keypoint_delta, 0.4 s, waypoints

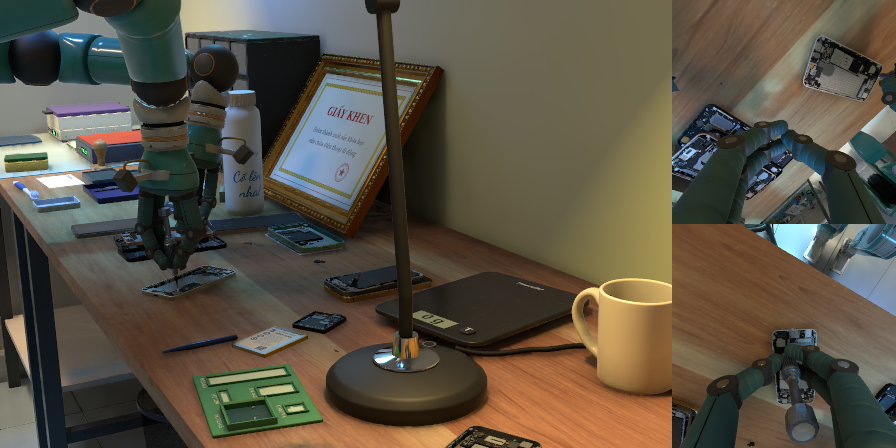R -221 338 1176, 1 100 1, -83 1 55, 3, tips 0 -9 145, 12 9 146, -12 13 145. L -232 335 1341, -20 95 -23, -33 -29 -90, 0, tips 0 6 145, 12 -4 146, -12 -3 146. Base. Camera 391, -1 25 97, 100 2 0

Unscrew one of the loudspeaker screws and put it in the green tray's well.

R502502501500500513501500486t500521489i500490496m500478490 L500500500t500498499i500502499m500502500 B500500500
